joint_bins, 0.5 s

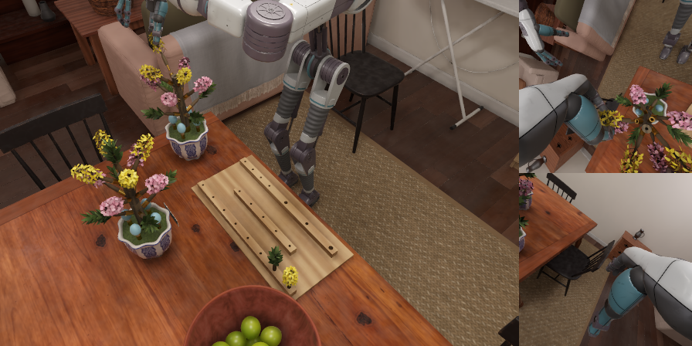R joints -23 67 43 129 65 -73 24, 469 -504 1114, 0 0 -100, 100 0 0, 119, tips 21 -14 152, 30 130 154, 6 130 155. L joints 103 14 -80 102 84 -88 -36, 588 -141 1213, 48 34 -81, 34 77 54, 20, tips 21 -29 153, 22 -85 155, 9 -54 84. Torso joints 550. Base. Camera 1083 948 1866, -42 -50 -76, -75 66 -1

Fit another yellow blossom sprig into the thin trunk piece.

128 128 128 128 128 128 128 255 128 128 128 128 128 128 128 128 128 125 132 127 131 125 130 128 12 128 127 128 128 129 128 128 128 127 128 128 128 128
